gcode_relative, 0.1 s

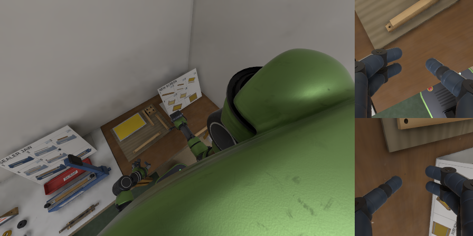R 443 -294 886, 52 -8 -85, 86 6 51, 30, tips 0 -24 146, 12 23 146, -12 23 146. L 313 85 954, 55 -15 -82, -52 -83 -20, 31, tips 0 25 146, 12 -24 147, -12 -24 147. Base. Head -37 62. Camera 82 -54 1813, 38 -27 -89, -60 -80 -1

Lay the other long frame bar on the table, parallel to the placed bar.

T1 G91 G1 X9.6 Y21.9 Z0.5 A1.9 B-0.1 C0.3 S30.1
T2 G91 G1 X0.0 Y0.0 Z0.0 A0.0 B0.0 C0.0 S30.8
